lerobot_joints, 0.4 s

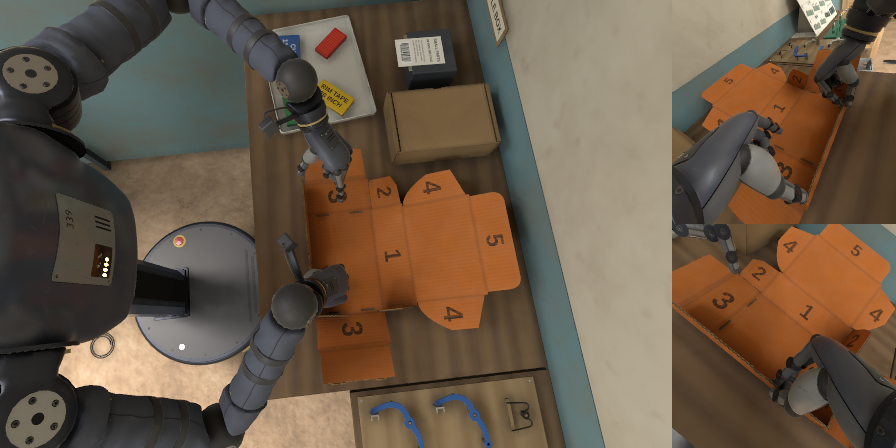R joints 30 20 -37 116 35 -101 44, 447 -61 62, -32 16 -93, 94 19 -29, 0, tips 17 28 124, 21 40 122, 6 41 122, -10 43 56, -22 42 51. L joints 62 56 -70 111 88 -51 13, 478 124 120, -24 -28 -93, -75 66 -1, 61, tips 15 5 125, 15 -99 125, 6 -43 74, -10 -40 66, -21 -39 60. Torso joints 698. Base. Camera 474 -149 902, 3 23 -97, 99 -12 0
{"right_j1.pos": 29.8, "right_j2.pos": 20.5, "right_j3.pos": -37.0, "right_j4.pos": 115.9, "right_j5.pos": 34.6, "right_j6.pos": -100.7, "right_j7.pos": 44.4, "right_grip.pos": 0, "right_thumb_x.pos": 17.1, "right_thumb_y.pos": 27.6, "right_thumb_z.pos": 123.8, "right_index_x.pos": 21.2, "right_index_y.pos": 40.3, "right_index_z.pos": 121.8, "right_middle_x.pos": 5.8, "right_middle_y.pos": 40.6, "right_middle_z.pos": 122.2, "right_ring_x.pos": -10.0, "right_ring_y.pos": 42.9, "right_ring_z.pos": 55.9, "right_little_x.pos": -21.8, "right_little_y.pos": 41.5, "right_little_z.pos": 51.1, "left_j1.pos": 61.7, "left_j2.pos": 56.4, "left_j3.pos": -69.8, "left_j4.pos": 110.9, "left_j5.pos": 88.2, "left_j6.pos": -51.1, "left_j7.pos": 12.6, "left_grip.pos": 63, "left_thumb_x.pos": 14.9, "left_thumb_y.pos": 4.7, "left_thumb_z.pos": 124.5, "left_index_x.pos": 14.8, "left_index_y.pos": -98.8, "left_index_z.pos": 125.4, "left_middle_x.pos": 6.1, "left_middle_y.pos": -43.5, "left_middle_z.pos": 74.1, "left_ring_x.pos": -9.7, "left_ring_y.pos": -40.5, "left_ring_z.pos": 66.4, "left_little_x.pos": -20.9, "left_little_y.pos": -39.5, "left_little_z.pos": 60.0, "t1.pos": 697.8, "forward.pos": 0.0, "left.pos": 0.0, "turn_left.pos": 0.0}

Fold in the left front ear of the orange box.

{"right_j1.pos": 29.4, "right_j2.pos": 20.4, "right_j3.pos": -37.5, "right_j4.pos": 115.3, "right_j5.pos": 34.4, "right_j6.pos": -100.4, "right_j7.pos": 44.3, "right_grip.pos": 0, "right_thumb_x.pos": 19.0, "right_thumb_y.pos": 55.6, "right_thumb_z.pos": 113.7, "right_index_x.pos": 18.5, "right_index_y.pos": 33.1, "right_index_z.pos": 117.8, "right_middle_x.pos": 4.7, "right_middle_y.pos": 36.6, "right_middle_z.pos": 120.0, "right_ring_x.pos": -10.1, "right_ring_y.pos": 42.5, "right_ring_z.pos": 56.0, "right_little_x.pos": -21.1, "right_little_y.pos": 40.7, "right_little_z.pos": 51.8, "left_j1.pos": 53.3, "left_j2.pos": 61.7, "left_j3.pos": -70.3, "left_j4.pos": 107.4, "left_j5.pos": 98.9, "left_j6.pos": -41.8, "left_j7.pos": 5.2, "left_grip.pos": 51, "left_thumb_x.pos": 14.8, "left_thumb_y.pos": -1.8, "left_thumb_z.pos": 125.2, "left_index_x.pos": 14.6, "left_index_y.pos": -91.8, "left_index_z.pos": 126.1, "left_middle_x.pos": 6.0, "left_middle_y.pos": -43.5, "left_middle_z.pos": 73.6, "left_ring_x.pos": -9.8, "left_ring_y.pos": -40.0, "left_ring_z.pos": 66.1, "left_little_x.pos": -20.9, "left_little_y.pos": -39.5, "left_little_z.pos": 59.0, "t1.pos": 696.5, "forward.pos": 0.0, "left.pos": 0.0, "turn_left.pos": 0.0}
